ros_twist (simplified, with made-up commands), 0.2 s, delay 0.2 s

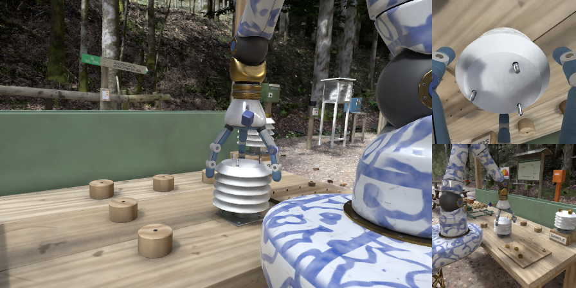R 390 8 109, 0 0 -100, 93 38 0, 138, tips 0 -77 147, 67 38 147, -67 39 147. Camera -109 438 266, 80 -57 -16, -58 -82 4

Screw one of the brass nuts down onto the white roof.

twist: {linear: {x: -0.003, y: -0.011, z: 0.148}, angular: {x: 0.00, y: -0.01, z: 0.04}}
gripper: {position: 0.111}
thumb: {thumb_x: 0.000, thumb_y: 0.019, thumb_z: 0.000}
index: {index_x: -0.029, index_y: -0.013, index_z: 0.001}
middle: {middle_x: 0.029, middle_y: -0.018, middle_z: 0.001}
